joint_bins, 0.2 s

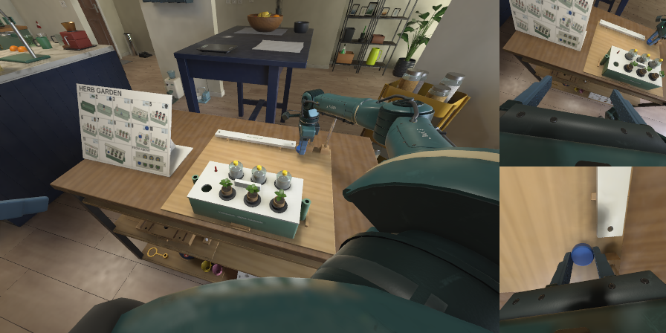R joints 72 64 -84 53 -90 77 -60, 477 -579 52, 0 0 -100, 74 -67 0, 38. L joints 120 68 -104 131 -87 51 -158, 429 149 319, 50 -51 -70, -71 -71 1, 110. Torso joints 381. Base. Head -35 44. Camera 97 -48 533, 59 -42 -69, -58 -82 0

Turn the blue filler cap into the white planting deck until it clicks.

138 139 130 175 120 140 181 58 128 128 128 128 128 128 128 255 128 128 128 128 128 128
